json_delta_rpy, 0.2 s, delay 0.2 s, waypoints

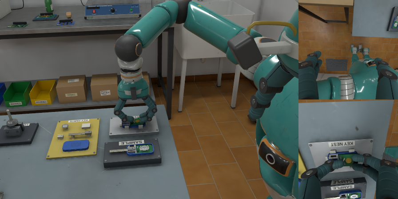R 452 -237 24, -6 4 -100, -100 -1 6, 17, tips 0 -17 129, 12 16 131, -12 16 131. L 301 219 310, 0 0 -100, 0 -100 0, 126, tips 0 75 145, 12 -74 147, -12 -74 147. Base. Camera 467 421 507, -7 -85 -53, -100 9 -2

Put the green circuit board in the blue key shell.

{"right": {"position": {"x": 1.8, "y": -2.2, "z": -2.0}, "rotation": {"roll": -1.1, "pitch": 0.2, "yaw": 0.2}, "grip": 0.01, "thumb": {"thumb_x": 0.0, "thumb_y": 4.8, "thumb_z": -2.7}, "index": {"index_x": 0.0, "index_y": -2.7, "index_z": -0.9}, "middle": {"middle_x": 0.0, "middle_y": -3.5, "middle_z": -1.6}}, "left": {"position": {"x": 0.0, "y": 0.1, "z": 0.0}}, "base": {"forward": -0.1, "left": 0.2, "turn_left": 0.0}}
